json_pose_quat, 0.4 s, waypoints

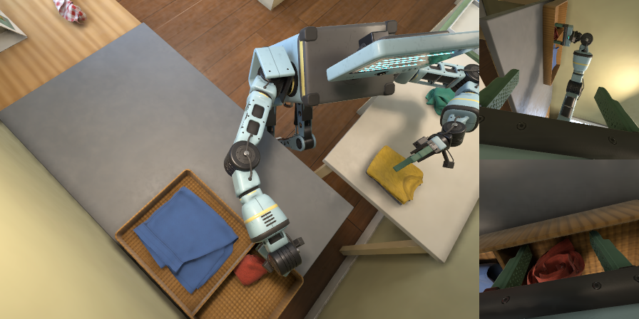R 666 -372 48, -1 3 -100, 83 56 1, 84. L 471 150 220, 30 -93 -21, 0 -22 97, 110. Base. Camera 616 -608 1041, -30 21 -93, 23 96 14
{"right": {"position": [0.666, -0.372, 0.048], "rotation": [0.010, -0.468, -0.883, -0.009], "gripper": 0.084}, "left": {"position": [0.471, 0.150, 0.220], "rotation": [0.616, 0.773, 0.092, 0.117], "gripper": 0.110}, "base": [0.000, 0.000, 0.000]}

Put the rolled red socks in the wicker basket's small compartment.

{"right": {"position": [0.663, -0.368, 0.096], "rotation": [-0.020, -0.469, -0.883, 0.005], "gripper": 0.090}}
